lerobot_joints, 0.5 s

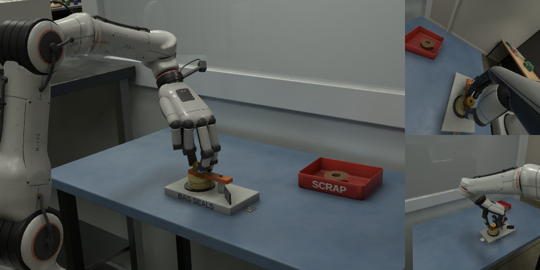R joints -15 7 98 -70 115 85, 520 -5 85, 0 0 -100, -25 -97 0, 34, tips 21 38 177, 34 93 178, 9 94 178, -14 57 88, -31 57 81. Torso joints 285. Base. Camera -378 -959 569, 66 69 -30, 71 -70 -5
{"j1.pos": -15.1, "j2.pos": 7.4, "j3.pos": 98.5, "j4.pos": -69.7, "j5.pos": 115.3, "j6.pos": 84.7, "grip.pos": 25, "thumb_x.pos": 21.5, "thumb_y.pos": 38.2, "thumb_z.pos": 176.7, "index_x.pos": 33.8, "index_y.pos": 93.3, "index_z.pos": 177.6, "middle_x.pos": 8.9, "middle_y.pos": 93.8, "middle_z.pos": 177.7, "ring_x.pos": -13.9, "ring_y.pos": 57.0, "ring_z.pos": 88.4, "little_x.pos": -30.8, "little_y.pos": 56.6, "little_z.pos": 80.6, "t1.pos": 284.7, "forward.pos": 0.0, "left.pos": 0.0, "turn_left.pos": 0.0}

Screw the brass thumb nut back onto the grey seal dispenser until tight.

{"j1.pos": -12.7, "j2.pos": -13.3, "j3.pos": 120.1, "j4.pos": -56.7, "j5.pos": 69.1, "j6.pos": 57.2, "grip.pos": 25, "thumb_x.pos": 21.5, "thumb_y.pos": 39.5, "thumb_z.pos": 176.7, "index_x.pos": 33.8, "index_y.pos": 93.3, "index_z.pos": 177.6, "middle_x.pos": 8.9, "middle_y.pos": 93.9, "middle_z.pos": 177.7, "ring_x.pos": -13.9, "ring_y.pos": 57.6, "ring_z.pos": 93.4, "little_x.pos": -30.0, "little_y.pos": 55.6, "little_z.pos": 84.4, "t1.pos": 284.6, "forward.pos": 0.0, "left.pos": 0.0, "turn_left.pos": 0.0}
